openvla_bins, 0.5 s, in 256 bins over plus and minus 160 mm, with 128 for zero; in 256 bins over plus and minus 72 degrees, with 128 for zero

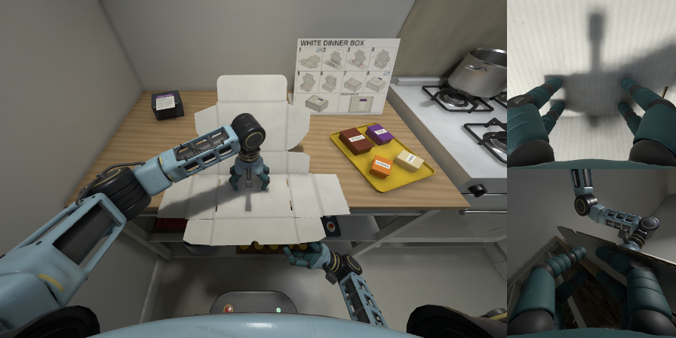R 102 211 537, -86 -47 -20, 51 -84 -20, 11, tips 19 -14 131, 19 13 131, -19 14 131, -19 -14 131. L -13 46 619, 0 62 79, -100 0 0, 74, tips 19 45 131, 19 -45 131, -19 -46 131, -19 46 131. Base. Head 0 52. Camera 1373, 0 -62 -79

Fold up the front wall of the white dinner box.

128 90 105 93 144 128 30 128 128 128 128 129 128 128 128 128 128 128 128 128 128 128 128 128 128 178 128 128 128 128 128 128 128 128 128 128 127 129 128 128 128 128 128
